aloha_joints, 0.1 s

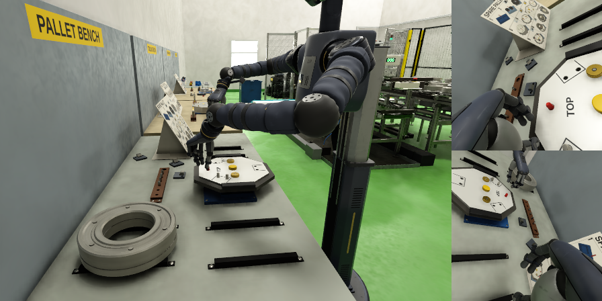R joints 42 82 -52 116 98 -51 -29, 439 -308 194, -1 0 -100, 58 82 -1, 38, tips 15 20 124, 24 73 126, 6 73 125, -10 40 65, -22 39 59. L joints 58 51 -76 104 70 -46 -4, 516 141 113, 2 -1 -100, -57 82 -2, 25, tips 15 -27 125, 24 -67 125, 6 -67 125, -10 -40 66, -21 -39 59. Torso joints 810. Base. Camera 496 1029 463, -6 -94 -32, -100 7 0
[1.010, 0.889, -1.327, 1.822, 1.219, -0.797, -0.070, 0.26, 0.015, -0.027, 0.125, 0.024, -0.067, 0.125, 0.006, -0.067, 0.125, -0.010, -0.040, 0.066, -0.021, -0.039, 0.059, 0.737, 1.426, -0.900, 2.019, 1.707, -0.898, -0.511, 0.40, 0.015, 0.020, 0.124, 0.024, 0.073, 0.126, 0.006, 0.073, 0.125, -0.010, 0.040, 0.065, -0.022, 0.039, 0.059, 0.810, 0.000, 0.000, 0.000]

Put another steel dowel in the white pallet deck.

[1.008, 0.772, -1.299, 1.714, 1.003, -0.851, 0.247, 0.26, 0.015, -0.027, 0.125, 0.024, -0.067, 0.125, 0.006, -0.067, 0.125, -0.010, -0.040, 0.065, -0.022, -0.039, 0.059, 0.736, 1.428, -0.900, 2.021, 1.708, -0.897, -0.511, 0.40, 0.015, 0.020, 0.124, 0.024, 0.073, 0.126, 0.006, 0.073, 0.125, -0.010, 0.040, 0.066, -0.021, 0.039, 0.059, 0.810, 0.000, 0.000, 0.000]
